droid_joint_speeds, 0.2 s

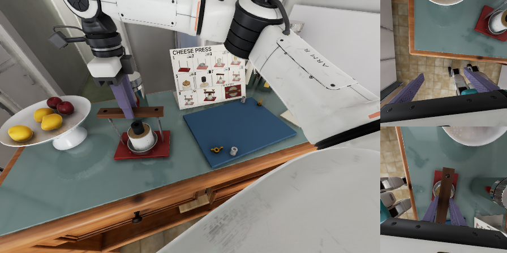R joints 107 14 -92 71 106 -97 -5, 519 -54 184, 0 2 -100, 89 -46 -1, 32. L joints -22 125 45 118 -53 89 -132, 347 272 229, 0 0 -100, 0 -100 0, 128. Torso joints 386. Base. Head -31 46. Camera 139 -42 456, 59 -36 -72, -52 -86 0

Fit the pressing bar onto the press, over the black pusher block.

[-0.11, 0.05, -0.12, 0.14, -0.05, 0.20, 0.05, 0.79, 0.00, 0.00, 0.00, 0.00, 0.00, 0.00, 0.00, 0.00, 0.000, 0.000, 0.000, 0.00, 0.00, 0.00]
